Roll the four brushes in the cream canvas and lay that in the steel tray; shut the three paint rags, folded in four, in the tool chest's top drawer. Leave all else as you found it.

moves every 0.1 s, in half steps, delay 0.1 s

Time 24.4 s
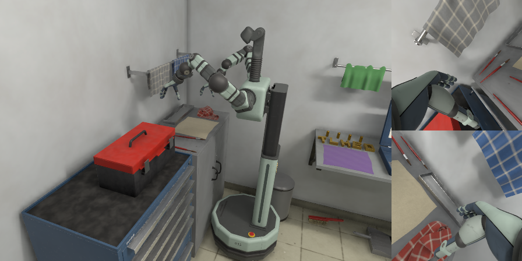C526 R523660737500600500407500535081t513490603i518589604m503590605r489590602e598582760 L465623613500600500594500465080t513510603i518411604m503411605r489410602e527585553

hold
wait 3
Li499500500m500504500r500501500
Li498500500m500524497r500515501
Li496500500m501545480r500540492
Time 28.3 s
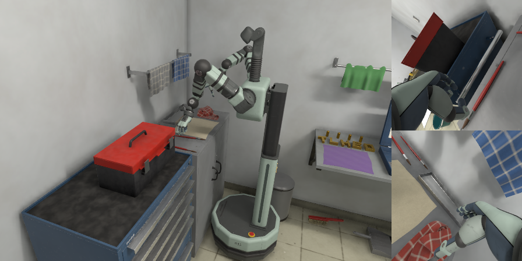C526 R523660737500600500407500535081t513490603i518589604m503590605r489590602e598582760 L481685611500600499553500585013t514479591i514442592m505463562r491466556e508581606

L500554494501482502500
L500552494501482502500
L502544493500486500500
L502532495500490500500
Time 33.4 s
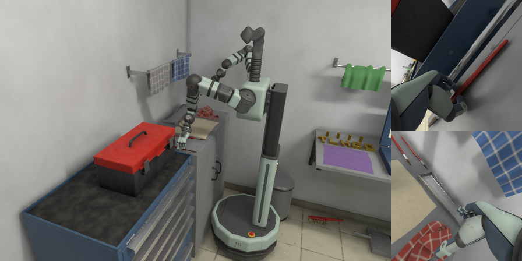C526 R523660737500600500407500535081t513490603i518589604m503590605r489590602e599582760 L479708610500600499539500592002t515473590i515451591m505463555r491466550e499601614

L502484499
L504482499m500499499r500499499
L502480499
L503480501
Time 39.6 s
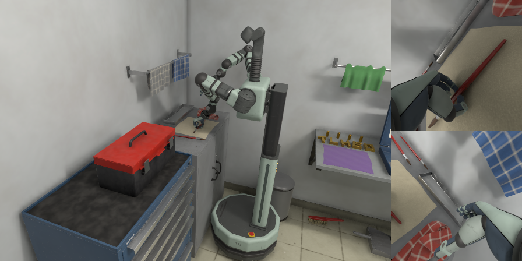C526 R524660737500600500407500535081t513490603i518589604m503590605r489590602e598582760 L507707687500600500592500462004t515473590i515451591m505462554r491464548e511606644

Lt500501500i500498500
hold
Lt500505500i499495499
Li499493500m500501504r500501503
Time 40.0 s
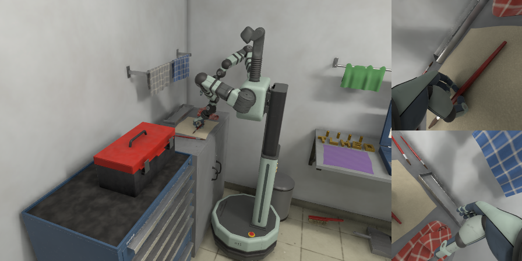C526 R524660737500600500407500535081t513490603i518589604m503590605r489590602e598582760 L507707687500600500592500462006t515475590i515449591m505462554r491464548e511606644

Lm500500505r500502505
Lt499501500m500500505r500501505
Lm500500505r500501504
hold
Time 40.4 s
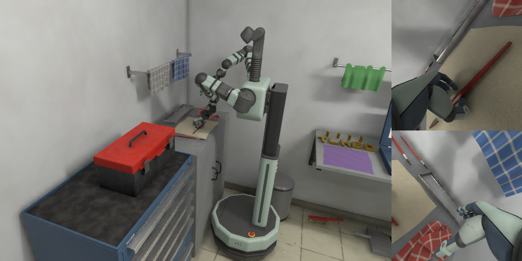C526 R524660737500600500407500535081t513490603i518589604m503590605r489590602e598582760 L507707687500600500592500462014t514479590i514443591m505463559r491466553e511606644

Lr500500502
hold
hold
L501492497
L500486496
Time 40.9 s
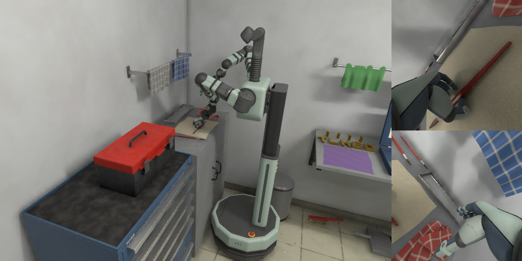C526 R523660737500600500407500535081t513490603i518589604m503590605r489590602e598582760 L507707687500600500592500462014t514479590i514443591m505463562r491466556e511606644

L500476496
L496470495
L481468490
L464468484
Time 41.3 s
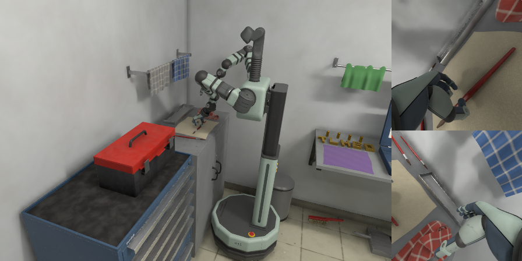C526 R524660737500600500407500535081t513490603i518589604m503590605r489590602e598582760 L505701686500600500592500462014t514479590i514443591m505463562r491466556e511601641

L444468477
L429472472
L420478467500502500500
L420486467
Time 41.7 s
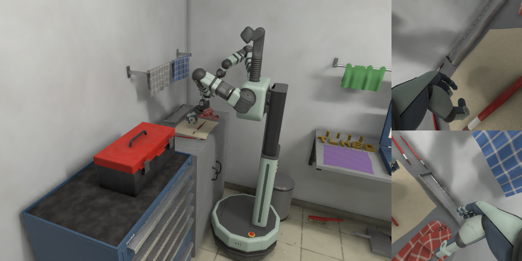C526 R523660737500600500407500535081t513490603i518589604m503590605r489590602e598582760 L490696681500600500592500461014t514479590i514443591m505463562r491466556e505596628

L418492466500504500500
L420498465500506500500
L420500465501506502500e477514436
L419502463500506500500
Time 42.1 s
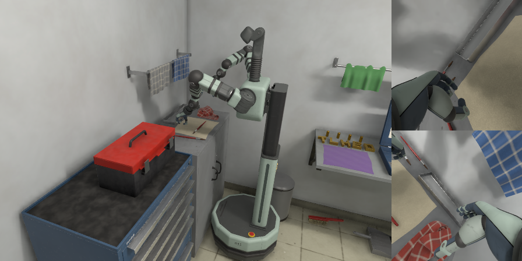C526 R523660737500600500407500535081t513490603i518589604m503590605r489590602e599582760 L475695674500600500591500459014t514479590i514443591m505463562r491466556e502596618

L417502464500506500500
L417502464500506500500
L420502465500506500500
L422502466501506502500
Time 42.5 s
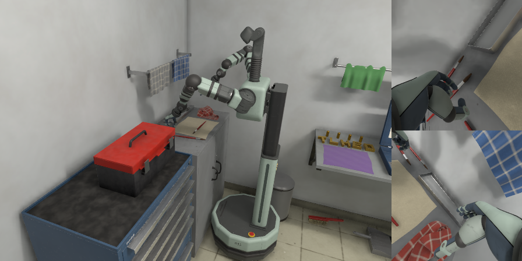C526 R523660737500600500407500536081t513490603i518589604m503590605r489590602e599582760 L457696667500600499589499455014t514479590i514443591m505463562r491466556e498600607

L431506471503506501500
L443514475
L461524483500502500500
L476528492
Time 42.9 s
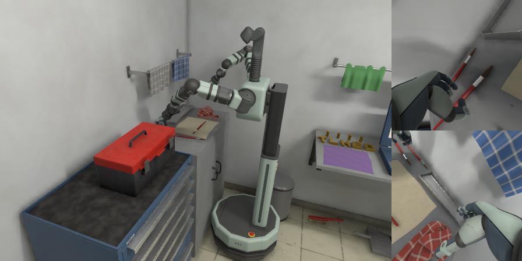C526 R523660737500600500407500535081t513490603i518589604m503590605r489590602e599582760 L442699661500600500587500451014t514479590i514443591m505463562r491466556e496606604

L487526499
L493520498
hold
L501502497
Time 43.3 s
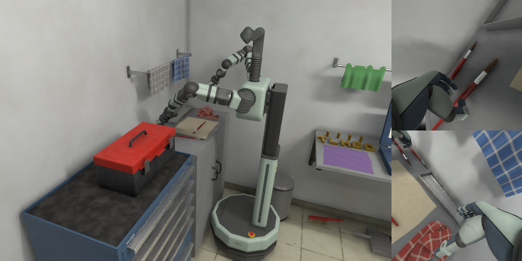C526 R523660737500600500407500536081t513490603i518589604m503590605r489590602e599582760 L439703661500600500587500451014t514479590i514443591m505463562r491466556e495610605

hold
hold
L502502499
L502506499
L502512499
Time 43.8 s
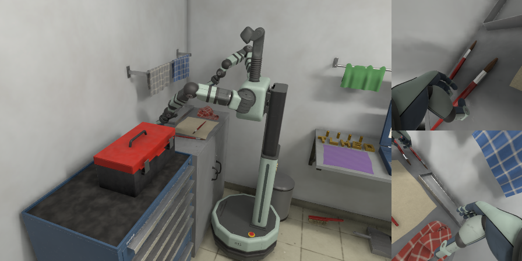C526 R523660737500600500407500535081t513490603i518589604m503590605r489590602e599582760 L439704661500600500587500451014t514479590i514443591m505463562r491466556e495610605

L503516497
L503516497
L501512497
L502508499
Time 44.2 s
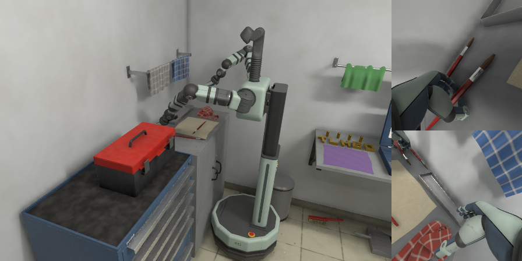C526 R523660737500600500407500535081t513490603i518589604m503590605r489590602e599582760 L439707660500600500587500451014t514479590i514443591m505463562r491466556e495612606

L502506499
hold
Li500499501
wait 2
Lt501497500i500502501
Lt500495500i500504501
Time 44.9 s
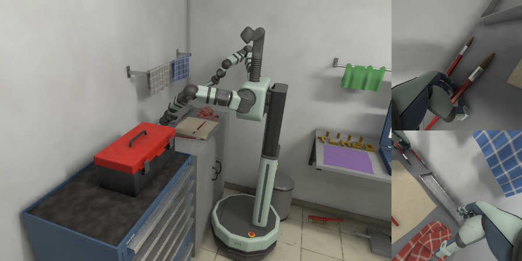C526 R524660737500600500407500535081t513490603i518589604m503590605r489590602e599582760 L439708661500600500587500451013t514479590i514443591m505463562r491466556e495613606

hold
Lt500497500i500504500
Li500504500
Lt500498500i500504501
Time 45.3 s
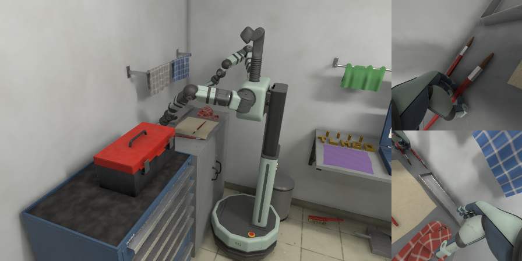C526 R523660737500600500407500536081t513490603i518589604m503590605r489590602e599582760 L439708661500600500587500451007t514475590i515447591m505463562r491466556e495613606

Li500504501
Lt500502500i500500501
Lt500499499i500502499m500500499r500500499
Lt501497498m500500497r500500497
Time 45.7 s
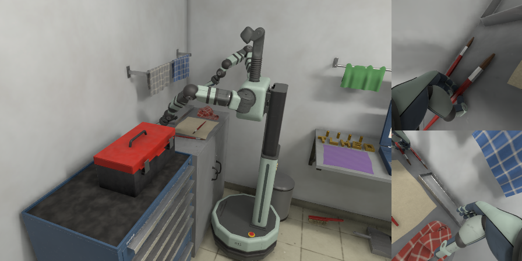C526 R524660737500600500407500535081t513490603i518589604m503590605r489590602e599582760 L439708661500600500587501451005t514474591i515450592m505463562r491466556e495613606

Li501503499
Lt501497499i501503499m500500497
Lm500500497r500500498
Li500503499r500500498
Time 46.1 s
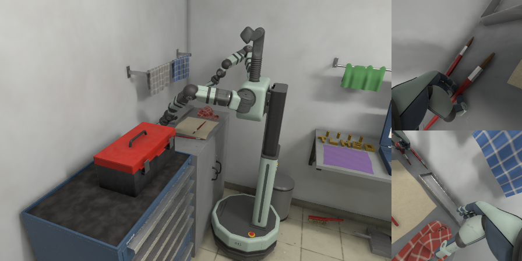C526 R523660737500600500407500535081t513490603i518589604m503590605r489590602e599582760 L439708661500600500587500451004t515473590i516450591m505463558r491466553e495613606

Lt500497499m500500497r500500498
L503500497r500500498
L503496497
L503490497
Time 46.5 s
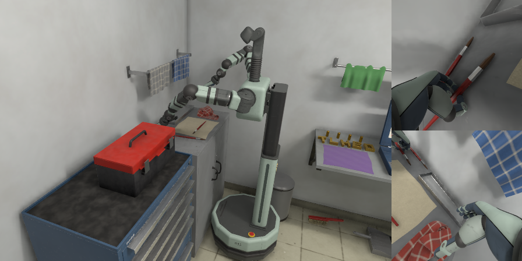C526 R523660737500600500407500535081t513490603i518589604m503590605r489590602e599582760 L439708661500600500587500451004t515473590i515450591m505463555r491466550e495613606

L501484497i500504499m500500499r500499499
L502480499
L502478499
L504478500
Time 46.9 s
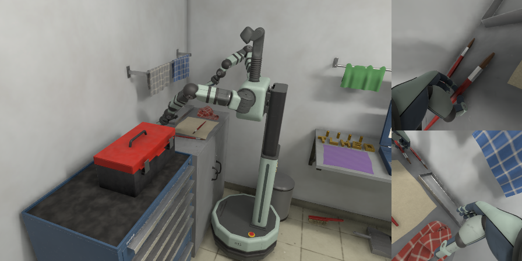C526 R523660737500600500407500535081t513490603i518589604m503590605r489590602e599582760 L439706660500600500587500451004t514473590i515451591m505463554r491465549e495611606

L510478503
L519474505
L530472510
L541472516
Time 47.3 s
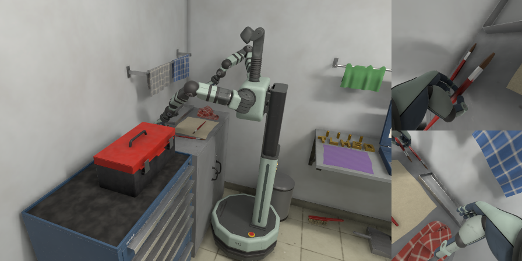C526 R523660737500600500407500535081t513490603i518589604m503590605r489590602e599582760 L441701661500600500587500451004t514473590i515451591m505463554r491465549e496607605

L551476521e505482502
L563482524500498500500
L573492527
L580498529500498500500
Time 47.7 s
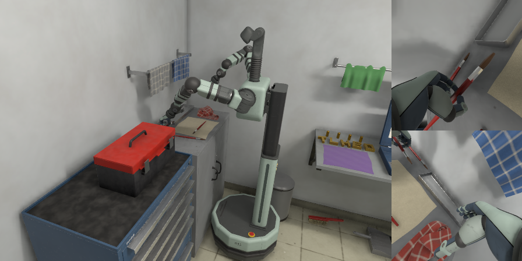C526 R523660737500600500407500535081t513490603i518589604m503590605r489590602e599582760 L452696666500600500588500452004t514473590i515451591m505463554r491465549e497602605

L583500530500496500500
L583500532500496500500
L583500532500496500500
L585500529500496500500
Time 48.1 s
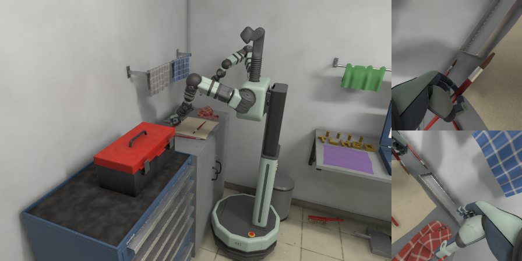C526 R523660737500600500407500536081t513490603i518589604m503590605r489590602e599582760 L471696674500600500589500454004t514473590i515451591m505463554r491465549e500598615

L585500529500496500500
L583500530500496500500
L583500530500496500500
L583500530499496498500
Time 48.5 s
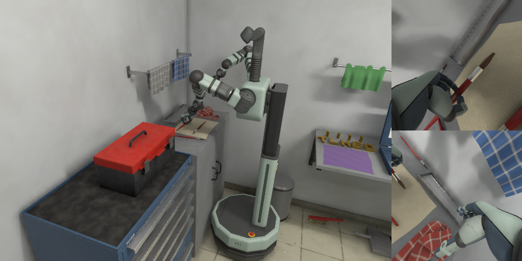C526 R523660737500600500407500536081t513490603i518589604m503590605r489590602e599582760 L487697680500600500590500457004t514473590i515451591m505463554r491465549e503597625

L583500530499496498500
L577504528500496500500e534512564
L568510525e532520558
L550518519500498500500e527522547
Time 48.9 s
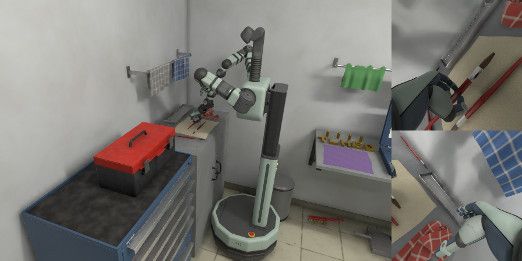C526 R524660737500600500407500536081t513490603i518589604m503590605r489590602e598582760 L504697687500600500591500459004t514473590i515451591m505463554r491465549e511598639

L534524515e518524536
L521526509e510528524
L512524504e499530513
L506518500e493530505
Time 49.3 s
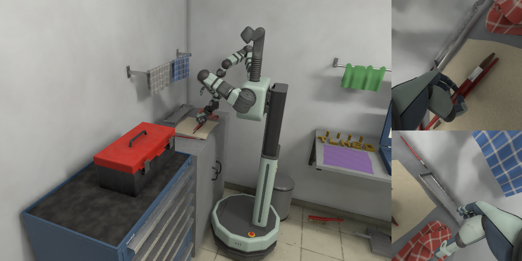C526 R524660737500600500407500536081t513490603i518589604m503590605r489590602e598582759 L512702691500600500592500460004t514473590i515451591m505463554r491465549e515603647

L504512499e492526501
L501506497i501504498r500499499e493518498
Le495508498
L501500497
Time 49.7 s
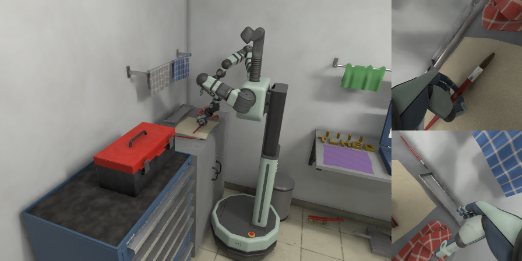C526 R523660737500600500407500536081t513490603i518589604m503590605r489590602e598582760 L513705692500600500592500460004t514473590i515451591m505463554r491465548e513608647

hold
hold
Li500503499
Lt500499500i500501500
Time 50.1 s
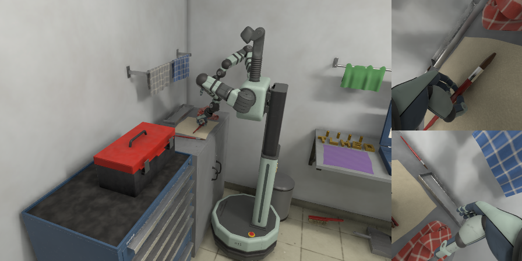C526 R524660737500600500407500535081t513490603i518589604m503590605r489590602e598582760 L513705692500600500592500460004t514474590i516451591m505463554r491464548e513608647

Lt500501500i500499500
hold
Lt500501500i500499500
Lt500501500i500499500
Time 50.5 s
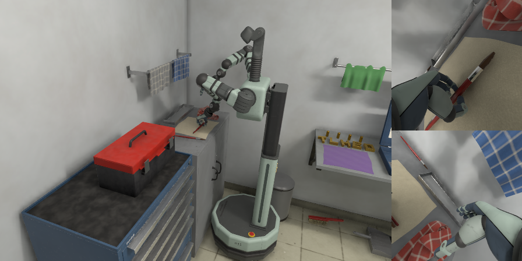C526 R524660737500600500407500536081t513490603i518589604m503590605r489590602e598582760 L513705692500600500592500460005t514475590i515450591m505463554r491464548e513608647

Lt500503500i500497500
Lt500506500i499492500m500500502r500501502
Lt500504500i499491500m500500505r500501504
Lt500501500m500500505r500502505
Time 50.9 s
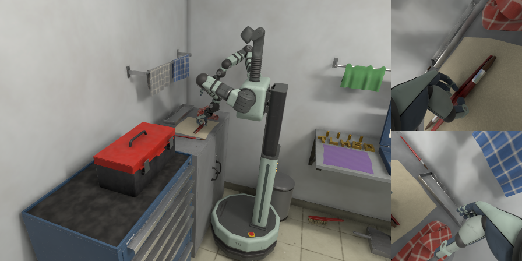C526 R524660737500600500407500536081t513490603i518589604m503590605r489590602e598582760 L513705692500600500592500460010t514478590i515447591m505463555r491464548e513608647

Li499498500m500500505r500501504
Li500501500r500501503
Lm500500503r500500502
hold
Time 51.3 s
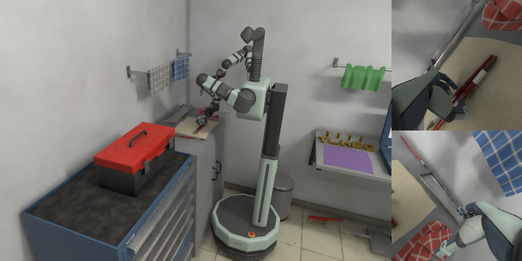C526 R524660737500600500407500535081t513490603i518589604m503590605r489590602e598582760 L513705692500600500592500460014t514479590i514441591m505463561r492466554e513608647

Lr500500501
hold
L501496497
L500490496
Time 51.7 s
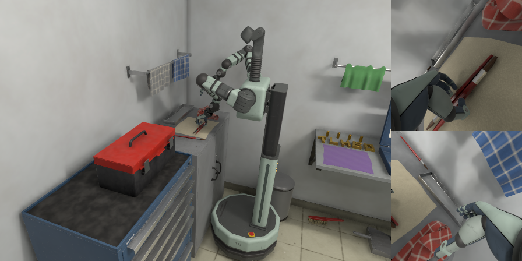C526 R524660737500600500407500535081t513490603i518589604m503590605r489590602e598582760 L513705692500600500592500460013t514479590i514442591m505463562r492466555e513608647

L500482494
L499476492500496500500
L495474487500492500500
L490476480501486502500
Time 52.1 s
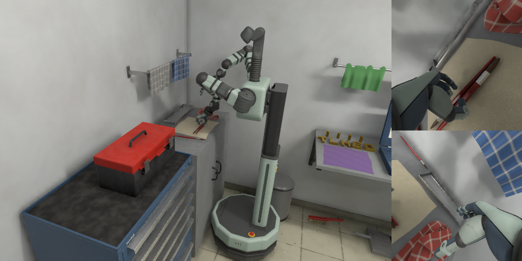C526 R523660737500600500407500536081t513490603i518589604m503590605r489590602e598582760 L513702691500600500592500461013t514479590i514442591m505463562r492466555e513606646

L486480471500478500500
L483482464500470500500e508480499
L482486460500466500500e517472504
L482486460500464500500e519470503
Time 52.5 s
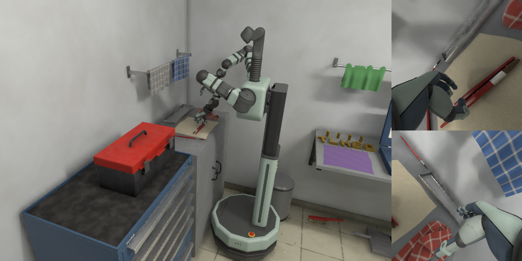C526 R523660737500600500407500535081t513490603i518589604m503590605r489590602e598582760 L509697685500600500598500479013t514479590i514442591m505463562r492466555e515600645

L482486460500464500500e515476500
L482488460500466500500
L483492462498466501500
L486496465498464501500e509492505
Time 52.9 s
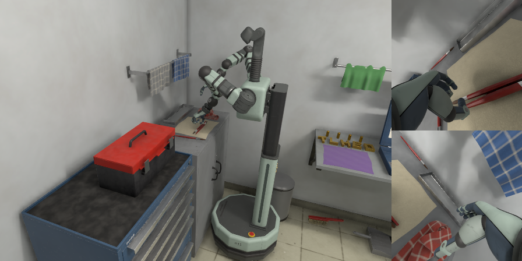C526 R524660737500600500407500536081t513490603i518589604m503590605r489590602e599582760 L506695678500600500600500502013t514479590i514442591m505463562r492466555e516596645

L488498468500464500500e514488507
L488498470501466502500
L490500469500466500500
L490500469500464500500e503498503
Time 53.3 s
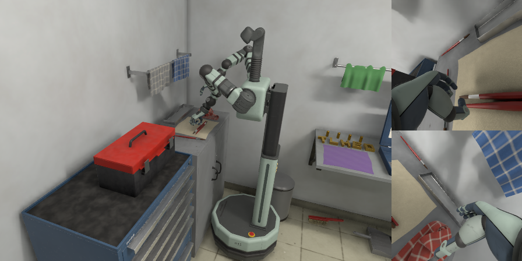C526 R524660737500600500407500535081t513490603i518589604m503590605r489590602e598582760 L502695671500600500596500528013t514479590i514442591m505463562r492466555e518595645

L488500470500464500500e509494505
L491500471500466500500
L490500469500466500500
L490502469500466500500
